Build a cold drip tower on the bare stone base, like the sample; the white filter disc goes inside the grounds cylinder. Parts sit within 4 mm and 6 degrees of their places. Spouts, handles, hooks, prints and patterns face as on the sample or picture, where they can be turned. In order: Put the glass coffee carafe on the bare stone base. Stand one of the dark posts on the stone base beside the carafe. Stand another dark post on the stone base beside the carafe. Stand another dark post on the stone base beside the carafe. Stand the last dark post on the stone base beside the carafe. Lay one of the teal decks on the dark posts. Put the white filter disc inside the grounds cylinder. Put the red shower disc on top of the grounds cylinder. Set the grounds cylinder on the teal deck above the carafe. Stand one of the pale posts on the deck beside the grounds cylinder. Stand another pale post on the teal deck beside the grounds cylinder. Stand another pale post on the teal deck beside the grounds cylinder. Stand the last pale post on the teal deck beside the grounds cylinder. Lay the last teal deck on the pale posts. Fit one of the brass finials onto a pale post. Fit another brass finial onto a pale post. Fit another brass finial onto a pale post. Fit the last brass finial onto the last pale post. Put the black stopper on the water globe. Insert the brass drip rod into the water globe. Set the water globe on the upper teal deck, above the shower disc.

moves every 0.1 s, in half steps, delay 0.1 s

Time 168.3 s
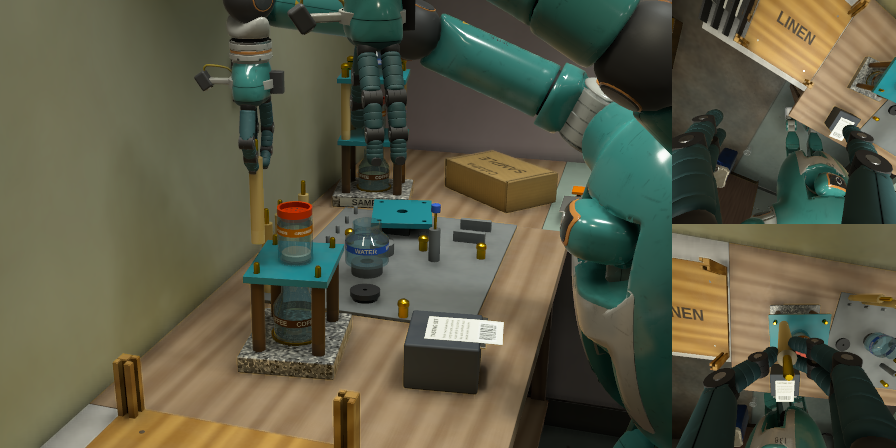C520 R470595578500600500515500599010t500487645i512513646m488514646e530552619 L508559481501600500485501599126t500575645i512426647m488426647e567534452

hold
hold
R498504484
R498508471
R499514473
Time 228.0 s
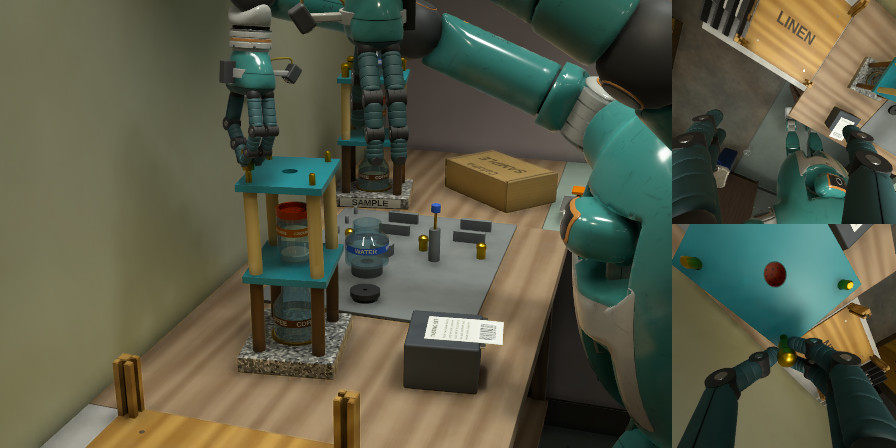C520 R467590574494599486560493421006t500488645i512512646m488511647e531552621 L508559481501600500485501599126t500575645i512426647m488426647e567534452

R500512500t500510496i500491497m500490496
Rt500511495i500490496m500489495
Rt500512495
hold
R500506500t500515494i500488496m500487495
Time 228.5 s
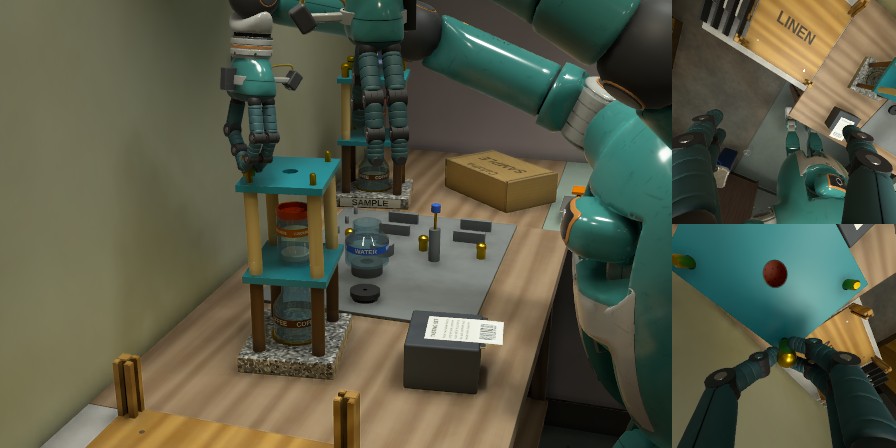C520 R467593574494599486560493420006t500488645i512512646m488510646e531553622 L508559481501600500485501599126t500575645i512426647m488426647e567534452

R500512500t500517493i500487495m500486494
R498516499t500517492i500486494m500485493
hold
hold
hold
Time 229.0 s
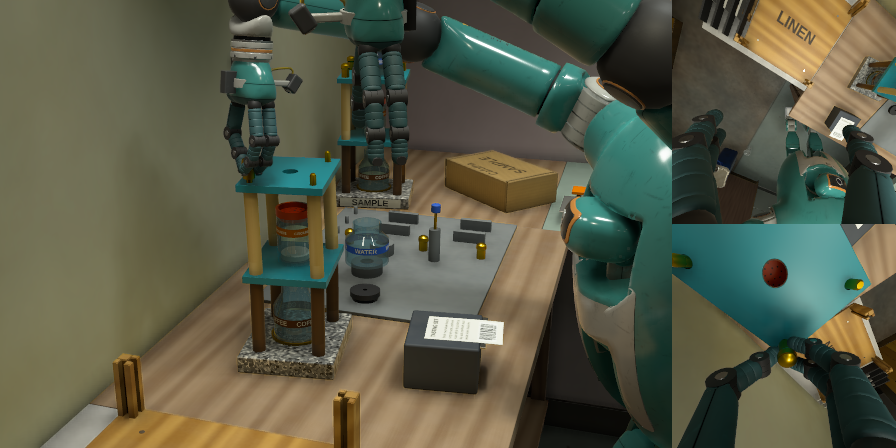C520 R467594574494599486560493420005t500488645i512511646m488510646e531554623 L508559481501600500485501599126t500575645i512426647m488426647e567534452

R504518500t500519490i500483493m500483492
R510526498t500524486i500479490m500479489
R507522499t500525486
Ri500478489
hold
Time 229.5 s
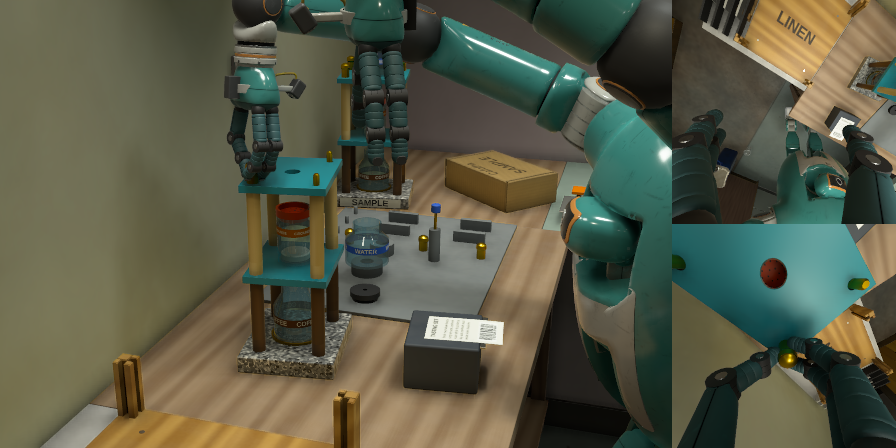C520 R469596573493599486560493420004t500489644i512512646m488510646e531554624 L508559481501600500485501599126t500575645i512426647m488426647e567534452

hold
R499514497i500477489m500482491
hold
R498508499
R500504500
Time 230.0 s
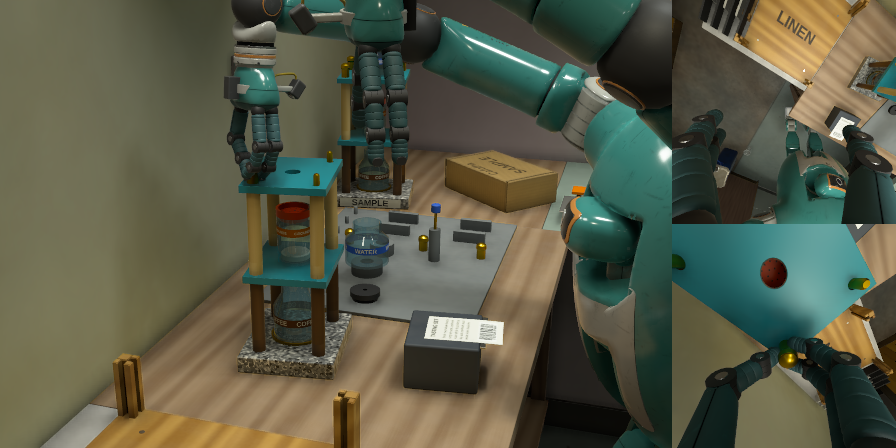C520 R468596573494599486560493420003t500490644i512512646m488508645e531554624 L508559481501600500485501599126t500575645i512426647m488426647e567534452

R500502500
Rt500518491i500482492m500487494
R500502500t500506497i500494498m500495498
Rt500499500i500501500m500501500
R500502500t500499500i500502500m500501500
Ri500501500
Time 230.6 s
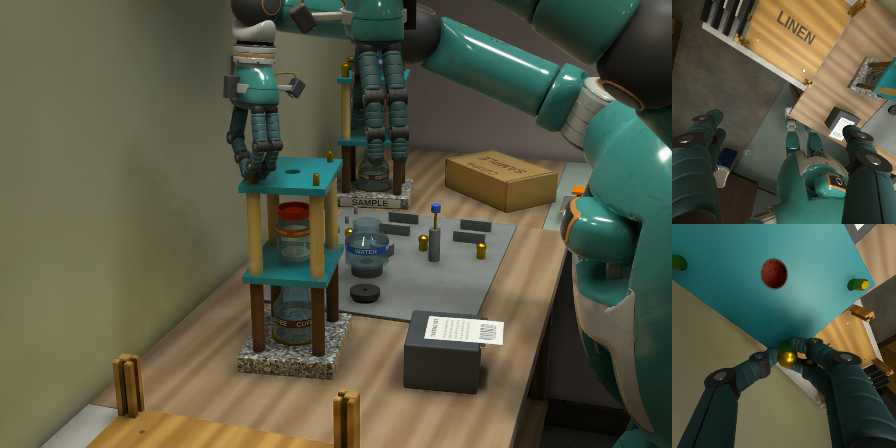C520 R468596573494599487560493420006t500488644i512513646m488509645e531554624 L508559481501600500485501599126t500575645i512426647m488426647e567534452

hold
R500500500t500497500i500503500m500504500
R500496500t500492500i500507500m500510500
R500492500t500490500i500508500m500512500
Rt500494501i500507501m500511501
Rt500498501
Ri500500501m500500501
